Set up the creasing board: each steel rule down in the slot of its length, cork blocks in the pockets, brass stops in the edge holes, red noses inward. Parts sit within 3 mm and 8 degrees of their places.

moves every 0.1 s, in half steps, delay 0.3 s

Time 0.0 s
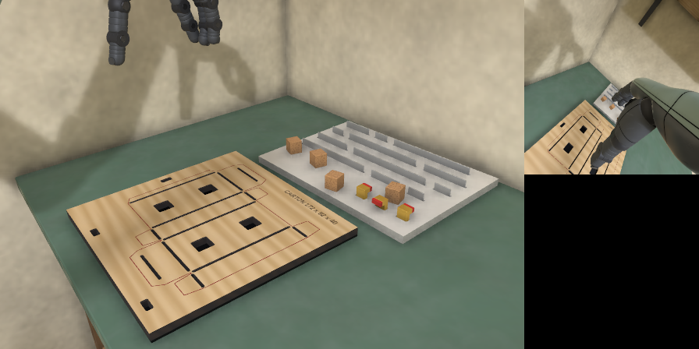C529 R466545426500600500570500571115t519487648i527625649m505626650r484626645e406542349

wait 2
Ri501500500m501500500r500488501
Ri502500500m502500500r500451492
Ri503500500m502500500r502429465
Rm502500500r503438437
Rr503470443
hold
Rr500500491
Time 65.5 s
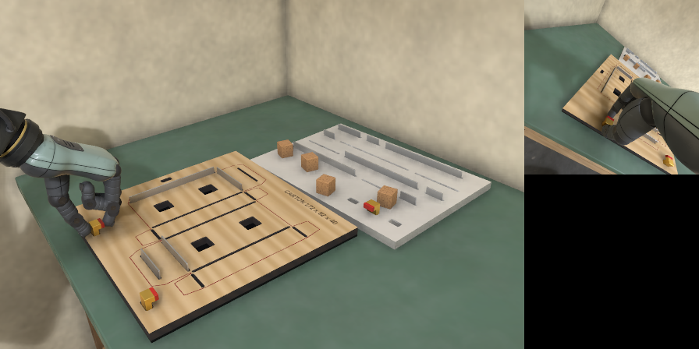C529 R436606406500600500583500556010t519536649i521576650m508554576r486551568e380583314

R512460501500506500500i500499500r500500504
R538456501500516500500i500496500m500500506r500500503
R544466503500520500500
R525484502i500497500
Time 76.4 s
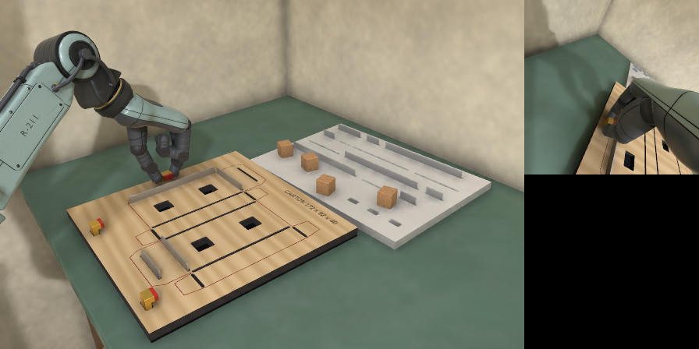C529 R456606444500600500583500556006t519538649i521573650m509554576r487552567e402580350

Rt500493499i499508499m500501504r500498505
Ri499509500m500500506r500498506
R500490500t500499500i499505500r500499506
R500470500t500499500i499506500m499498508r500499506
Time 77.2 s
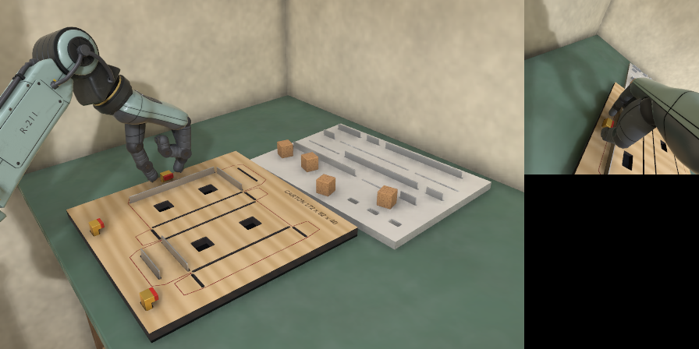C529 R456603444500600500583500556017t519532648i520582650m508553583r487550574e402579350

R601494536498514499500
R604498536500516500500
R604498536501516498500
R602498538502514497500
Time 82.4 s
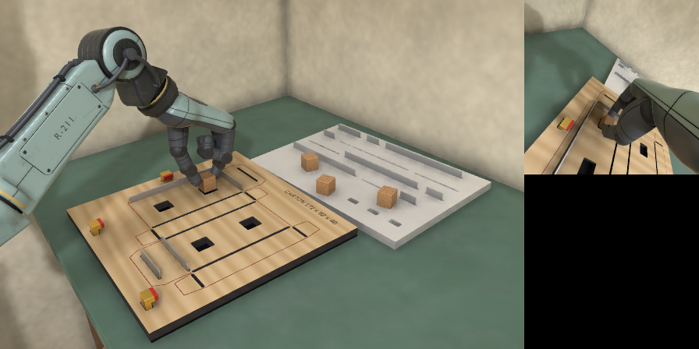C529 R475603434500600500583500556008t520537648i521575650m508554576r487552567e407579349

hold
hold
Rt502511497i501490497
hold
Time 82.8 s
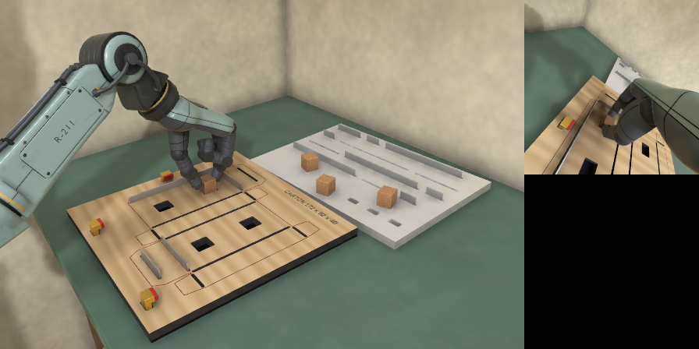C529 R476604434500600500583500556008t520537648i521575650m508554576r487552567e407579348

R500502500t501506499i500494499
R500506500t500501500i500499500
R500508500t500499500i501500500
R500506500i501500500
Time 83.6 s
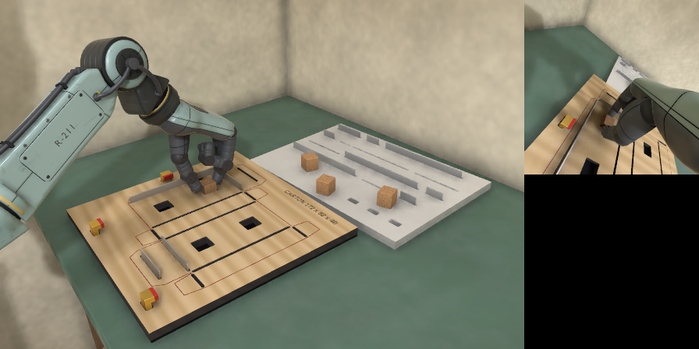C529 R476606434500600500583500556011t520535649i521577650m508554576r487552567e407579348

Rt500495500i499508499m500499505r500498506
Ri499504499m500500507r500499506
R500486500i499500500m500500507r500499507
R500470500m500500507r500499506
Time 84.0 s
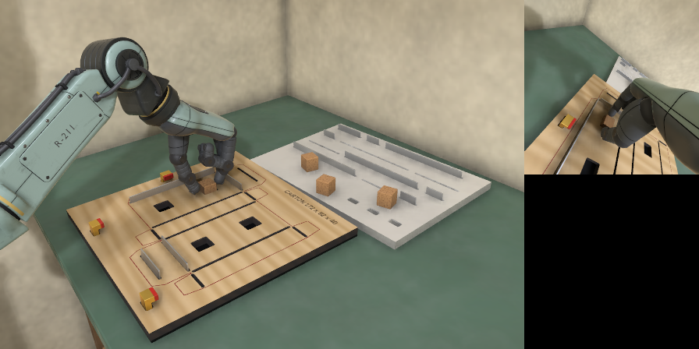C529 R476606434500600500583500556018t519531648i520582650m508554578r487551569e407579348

R518460505500502500500m500500503r500498505
R542456513500506500500m500500503r500499503
R565466522500508500500
R583484527499510502500
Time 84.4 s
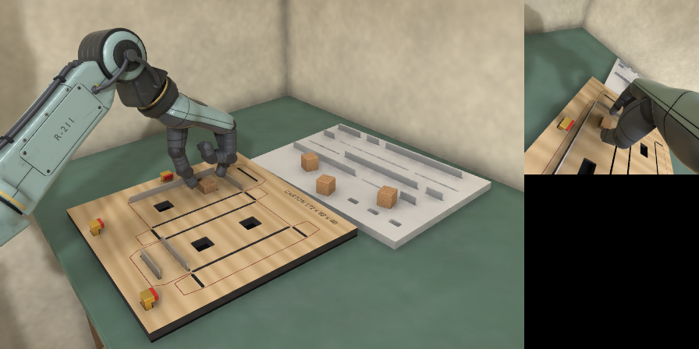C529 R476602434500600500583500556020t519529649i520584650m508553587r487549578e407579349

R591494530500510500500m499499502
R593496531501510498500
R591498530501510498500
R589500529501510498500
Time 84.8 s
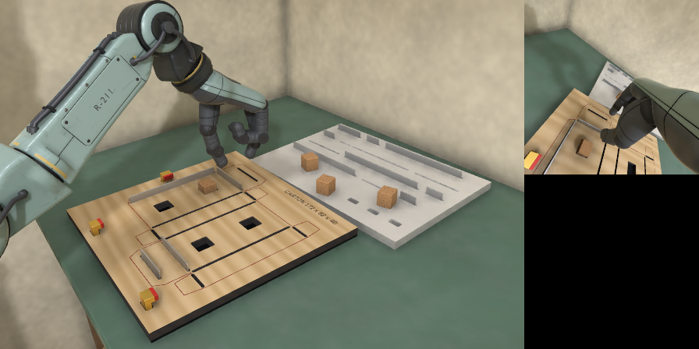C529 R491596439499600500586501550020t519529649i520584650m508553588r487549580e417575358

R585502528501510498500
R575504524501510498500
R551510517
R528516509
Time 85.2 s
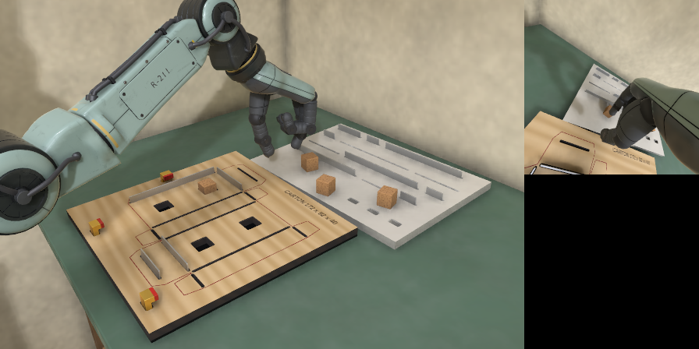C529 R511596446499600500590501544019t519529649i520583650m508552590r487549580e429566368

R511514502501502496500
R502506501
hold
hold
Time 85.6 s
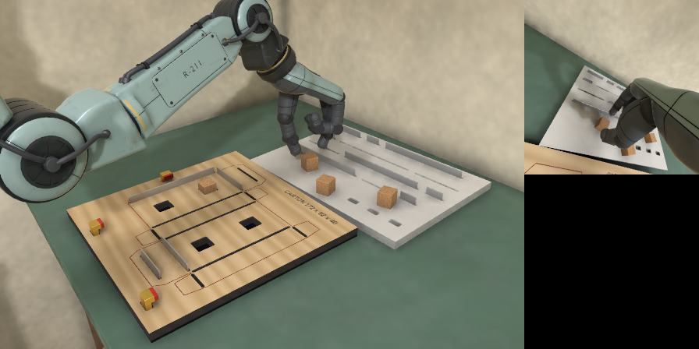C529 R521599449499600500591501540019t519529649i520583650m508552590r487549580e437560373

R499518502500498500500t500501500
R501532503502496501500t500504500i500497500
R501526503t500505500
R500508500t500505500i500496500
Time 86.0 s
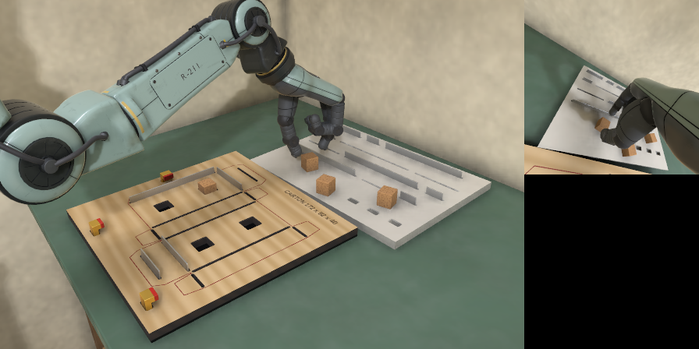C529 R521599450500600500592500540019t519529649i520583650m508552590r487549580e437560373

Rt500504500i500496500
Rt500504500
Rt500504500i501496500
Rt500504500i501496500
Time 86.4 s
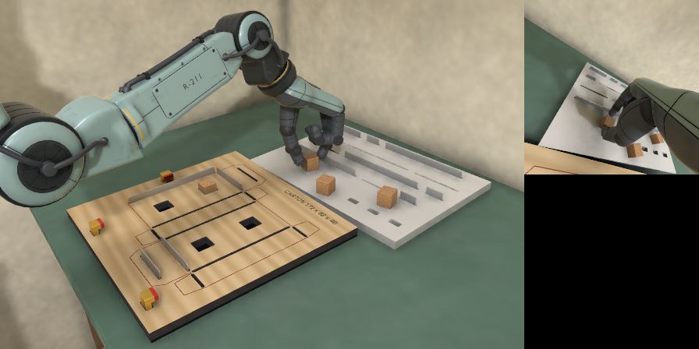C529 R521604450500600500591500541013t520534649i520581650m508552590r487549580e436561372

Rt500499500i500501500
Rt500503499i500497499m500501499r500500499
Rt501507498i501493498m501500496r500500496
hold
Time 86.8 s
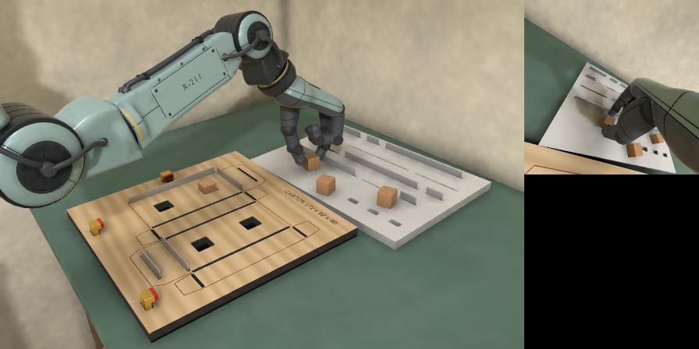C529 R521604450500600500591500541009t520537649i521578650m508552590r487549580e436561372

R500496500t501509498i501492498m500500496r500500496
R500482500t501510497i501491498m500500496r500500497
R497464501m500500496r500500497
R481450492500498500500t501511497i501490497m500500496r500500497
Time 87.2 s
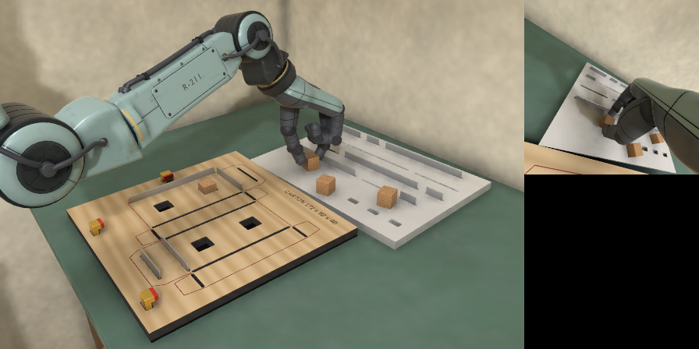C529 R521604450500600500591500541008t520538648i521577650m508552586r487549576e436561372

R461448483500496500500t501510497m500500496r500501497
R435466471500494500500
R415486462499494502500m500500496r500501497
R407498459499494502500
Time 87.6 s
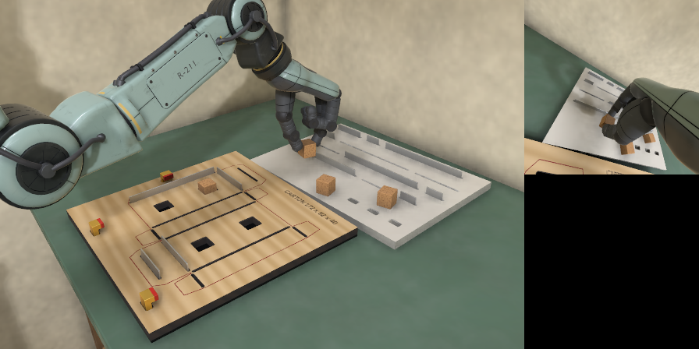C529 R518595449500600501591500542007t520539648i521577650m508552581r487549572e436561372

R405500458497492501500m500501497r500501497
R405502458497492501500
R405502458498494503500
R405502458499494504500m500501499r499501499
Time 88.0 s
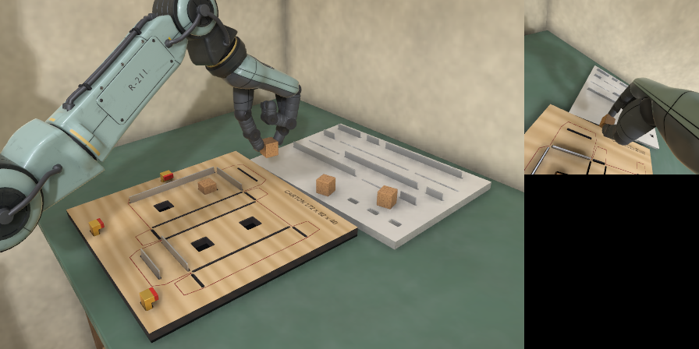C529 R500592440501600501589499546007t520539648i521577649m508553577r487550569e425570364

R405502458499492502500
R405504458499492502500
R409508460498494503500
R421524466498494503500
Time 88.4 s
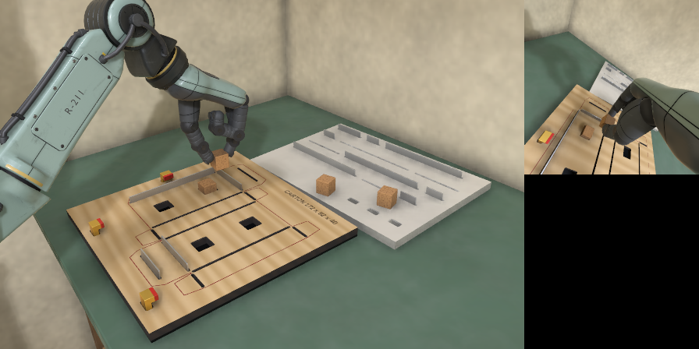C529 R479592431501600501586499551008t520539648i521577649m508554576r486551567e412577353

R439540473499494502500
R465544484
R489538495
R498524499
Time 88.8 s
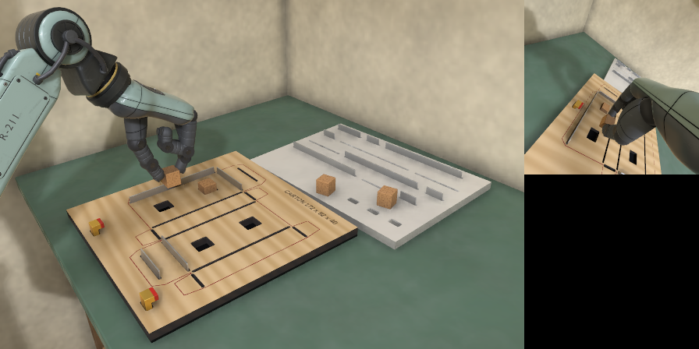C529 R461595423500600501583499555008t520539648i521577649m508554575r486551567e400581341

hold
hold
hold
R502504501
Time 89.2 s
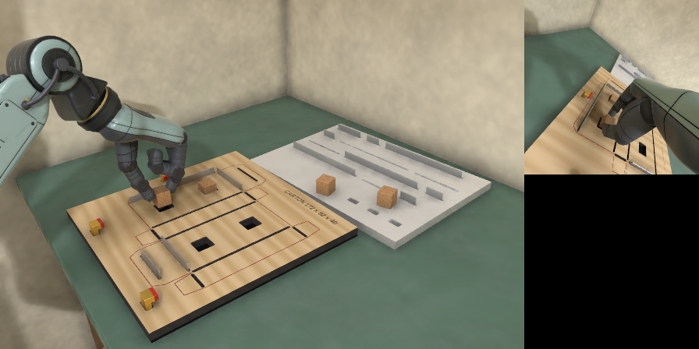C529 R458602422500600500583500556008t520539648i521577649m508554575r486551567e396582334

R502508504500498500500
R501508503
R500508500
R500508500
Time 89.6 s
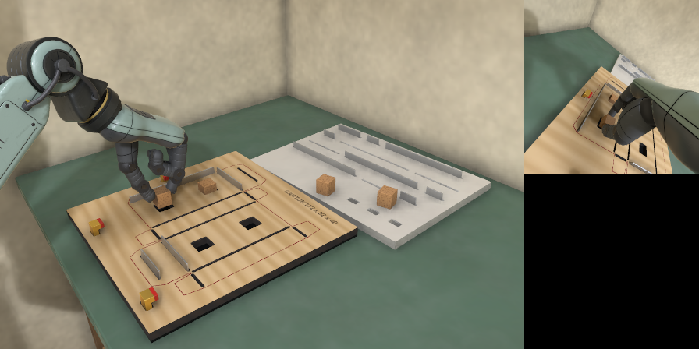C529 R458602422500600501583500556008t520539648i521577649m508554575r486551567e396582334

R500508500
hold
hold
hold
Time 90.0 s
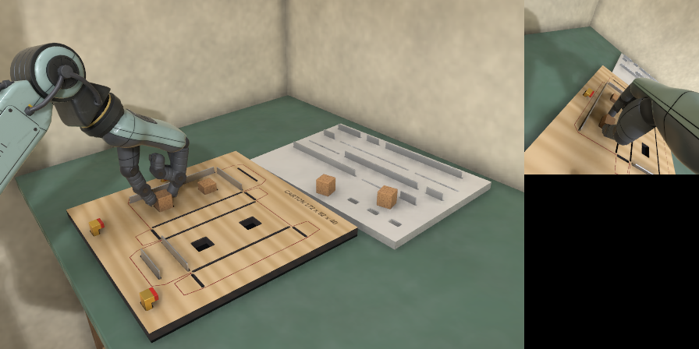C529 R458604422500600500582500557008t520539648i521577649m508554575r486551567e396582334

R500504500t501505499i501495499
R500508500t500501500i500499500
R500508500t500499500i500501500
R498506499
Rt500499500i500501500
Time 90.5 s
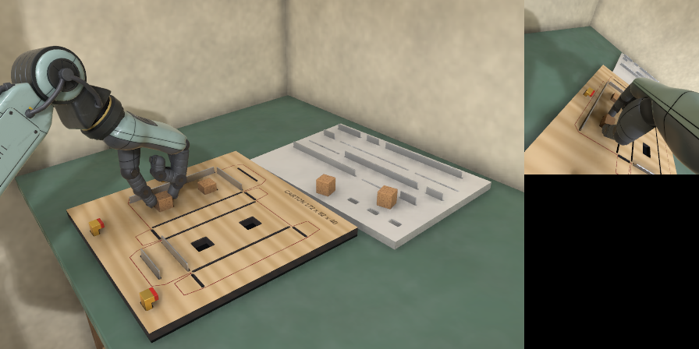C529 R458605422500600501582500557008t520538648i521577650m508554575r486551567e395582333

R500500500t500499500i500501500
Rt500495500i499504500
Rt500496500
Rt500495500m500499504r500499504
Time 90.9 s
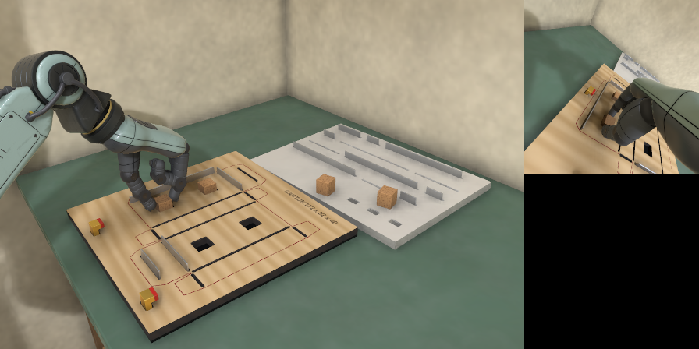C529 R458606422500600500582500557011t520537648i521579650m508554575r486551567e395582333

R500488500t500496500i500501500m500498508r500499506
R500468500m500499510r500499507
R521458502500498500500m500499509r501499507
R552456506500492500500r501499506
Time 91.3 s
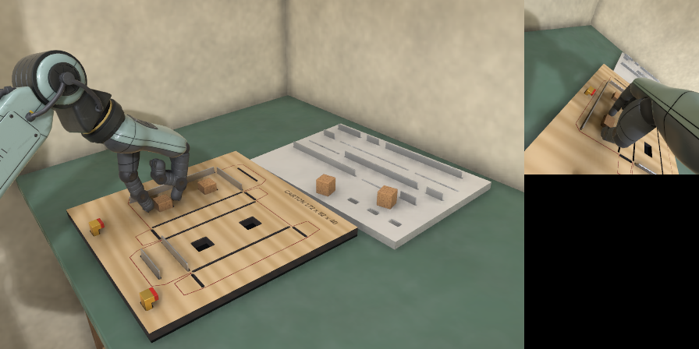C529 R458606422500600500582500557017t519532648i520582650m508553577r486551569e395582333

R579468508499488502500r501498505
R598484508499488502500m499501502r500499503
R605494508500488500500
R605498508501488498500
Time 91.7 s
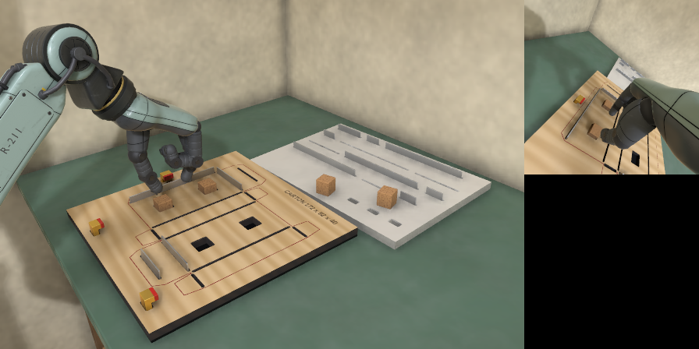C529 R466597423500600501580500560019t519530648i520583650m508552587r487549578e399582338

R605498508501486498500m500500501
R606500511501486498500
R606500511499488497500
R607500509499488497500
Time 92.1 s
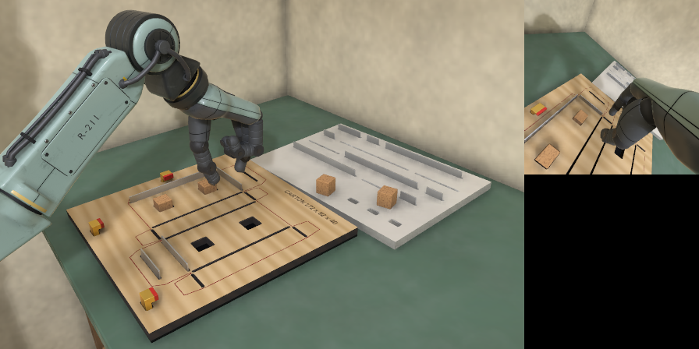C529 R489596425499600500574501568019t519530648i520583650m508553589r487548580e413578348

R603500509501488498500
R595502509501488498500
R570510506502490497500
R541518504
